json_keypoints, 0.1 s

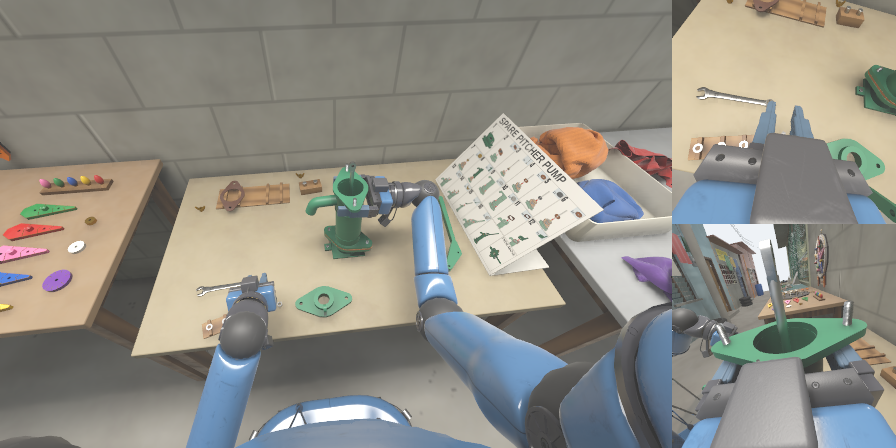R 588 -74 231, 0 100 9, 100 0 1, 94. L 443 149 102, 78 9 -62, 9 -100 -3, 24. Base. Camera 106 -9 716, 63 -7 -78, -11 -99 0
{"right": {"points": [587.5, -193.7, 220.2, 530.9, -73.9, 230.6, 644.9, -74.4, 231.6]}, "left": {"points": [349.4, 138.5, 176.2, 445.3, 126.8, 101.7, 441.4, 170.9, 102.9]}, "base": [0.0, 0.0, 0.000]}

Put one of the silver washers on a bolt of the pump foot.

{"right": {"points": [587.6, -193.6, 220.2, 531.1, -73.8, 230.6, 645.1, -74.3, 231.5]}, "left": {"points": [311.8, 135.2, 152.1, 410.3, 134.7, 80.1, 400.9, 177.9, 80.6]}, "base": [0.1, 0.0, 0.000]}
